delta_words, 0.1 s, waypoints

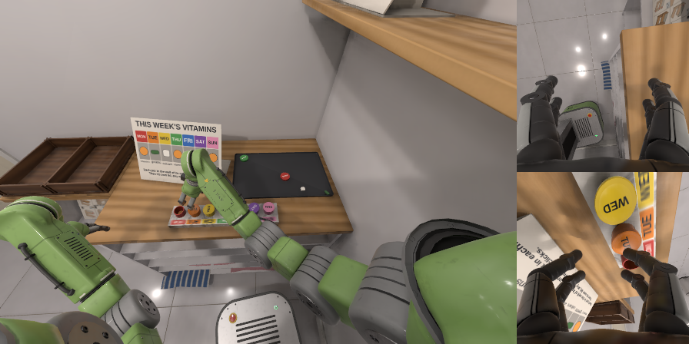R -265 605 386, -34 93 13, -35 1 -94, 59, tips 18 -37 147, 18 37 147, -18 37 146, -18 -37 146. L -559 586 171, -28 96 3, 10 0 100, 126, tips 18 74 147, 18 -74 147, -18 -74 147, -18 74 147. Base. Camera 693, 0 76 65, 100 0 0

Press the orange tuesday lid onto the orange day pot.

R left 1 up 2 near 1 cw 1 close 1t500500500m500500500r500500500 L near 1 cw 1 B500500500
